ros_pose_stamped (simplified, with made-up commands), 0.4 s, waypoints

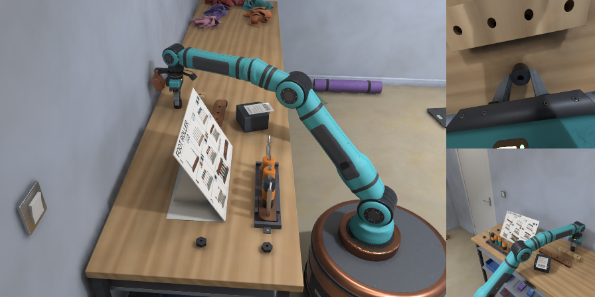R 1015 -85 885, 0 0 -100, -31 95 0, 38. Base. Camera 178 1403 1824, 31 -75 -58, -93 -38 0
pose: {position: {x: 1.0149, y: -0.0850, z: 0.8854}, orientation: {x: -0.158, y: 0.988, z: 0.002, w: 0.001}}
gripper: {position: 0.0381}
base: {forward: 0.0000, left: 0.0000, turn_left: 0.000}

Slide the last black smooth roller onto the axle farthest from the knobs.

pose: {position: {x: 1.0090, y: -0.0792, z: 0.9079}, orientation: {x: -0.158, y: 0.987, z: 0.000, w: -0.001}}
gripper: {position: 0.0000}
base: {forward: -0.0002, left: 0.0005, turn_left: 0.000}
